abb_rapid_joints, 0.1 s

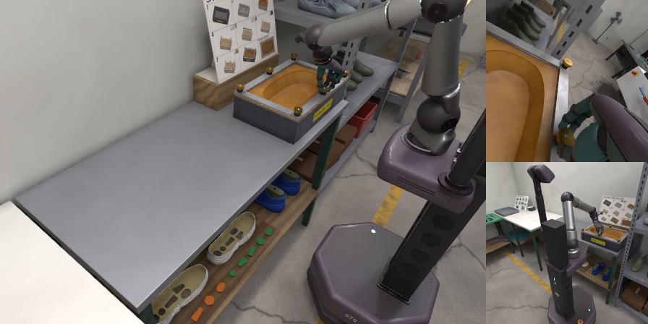R joints -47 25 -46 103 -17 74 118, 444 -35 955, 0 0 -100, -33 -95 0, 18, tips 11 28 124, 23 60 126, 4 63 125, -10 43 56, -22 42 51. Torso joints 600. Base. Camera 57 1066 1509, 42 -64 -64, -81 -59 7
MoveAbsJ [-47.1,25.1,-45.8,102.6,-17.2,74.2,117.8], vmax, fine, tool0;
g_MoveTo 18.1;
Set_thumb [11.3,28.3,123.6];
Set_index [23.2,60.1,125.6];
Set_middle [3.7,62.7,124.7];
Set_ring [-9.7,42.7,55.6];
Set_little [-22.3,42.3,50.6];
Set_torso [600.3];
Set_base [0.0,0.0,0.0];

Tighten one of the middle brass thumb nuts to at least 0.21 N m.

MoveAbsJ [-46.1,26.4,-46.1,101.2,-14.6,76.4,119.8], vmax, fine, tool0;
g_MoveTo 1.2;
Set_thumb [25.1,66.3,106.6];
Set_index [20.1,38.0,115.6];
Set_middle [4.8,42.2,114.6];
Set_ring [-9.8,42.9,55.5];
Set_little [-21.8,41.9,51.0];
Set_base [0.1,0.0,0.0];
